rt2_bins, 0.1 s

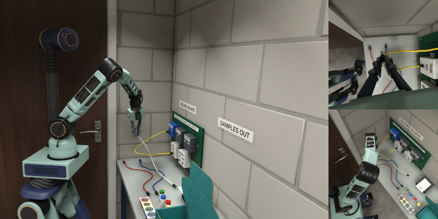R 325 425 222, 0 27 -96, 85 51 14, 13. Base. Camera 588 -1190 700, -5 98 -19, 100 6 4

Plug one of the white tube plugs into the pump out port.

0 133 129 130 131 128 113 255 128 128 128
